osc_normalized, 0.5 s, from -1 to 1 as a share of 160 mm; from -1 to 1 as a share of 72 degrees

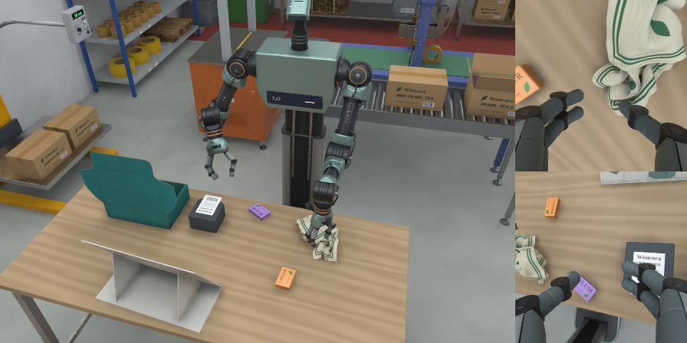R 416 -215 251, 38 28 -88, 15 -96 -24, 50, tips 0 -34 146, 12 33 147, -12 33 147. L 524 197 104, 0 0 -100, -76 64 0, 42, tips 0 30 145, 12 -29 146, -12 -29 146. Base. Camera 1626 330 1297, -75 -25 -62, -29 96 -4

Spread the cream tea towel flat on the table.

[0.001, -0.008, -0.002, 0.000, 0.000, 0.000, 0.20, 0.000, 0.000, 0.000, 0.000, 0.000, 0.000, 0.000, 0.000, 0.000, 0.000, -0.007, 0.001, 0.000, 0.000, 0.000, 0.33, 0.000, 0.000, 0.000, 0.000, 0.000, 0.000, 0.000, 0.000, 0.000, 0.001, -0.004, 0.000]
